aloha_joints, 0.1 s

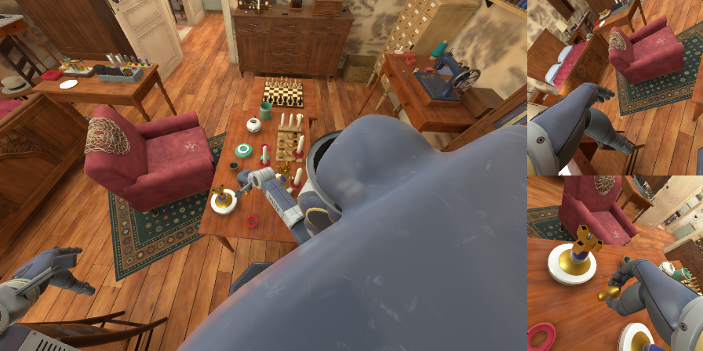R joints -13 -8 26 91 12 -48 -15, 429 -277 130, 0 0 -100, 100 -5 0, 18, tips 15 29 124, 25 62 125, 6 62 125, -10 43 56, -22 42 51. L joints 35 16 -26 126 12 -103 -1, 420 240 386, 0 0 -100, -100 0 0, 96, tips 15 12 123, 21 -106 124, 4 -106 125, -13 -107 122, -28 -104 102. Torso joints 804. Base. Head -45 57. Camera 82 -49 872, 38 -38 -84, -71 -71 0
[0.616, 0.274, -0.460, 2.204, 0.205, -1.797, -0.017, 1.00, 0.015, 0.012, 0.123, 0.021, -0.106, 0.124, 0.004, -0.106, 0.125, -0.013, -0.107, 0.122, -0.028, -0.104, 0.102, -0.220, -0.134, 0.461, 1.584, 0.213, -0.833, -0.256, 0.19, 0.015, 0.029, 0.124, 0.025, 0.062, 0.125, 0.006, 0.062, 0.125, -0.010, 0.043, 0.056, -0.022, 0.042, 0.051, 0.804, 0.000, 0.000, 0.000, -0.785, 1.001]

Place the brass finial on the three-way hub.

[0.616, 0.274, -0.460, 2.204, 0.205, -1.797, -0.017, 1.00, 0.015, 0.012, 0.123, 0.021, -0.106, 0.124, 0.004, -0.106, 0.125, -0.013, -0.107, 0.122, -0.028, -0.104, 0.102, -0.231, -0.131, 0.491, 1.645, 0.328, -0.935, -0.455, 0.04, 0.018, 0.055, 0.114, 0.022, 0.048, 0.120, 0.006, 0.050, 0.120, -0.010, 0.043, 0.056, -0.021, 0.041, 0.051, 0.804, 0.000, 0.000, 0.000, -0.784, 1.001]
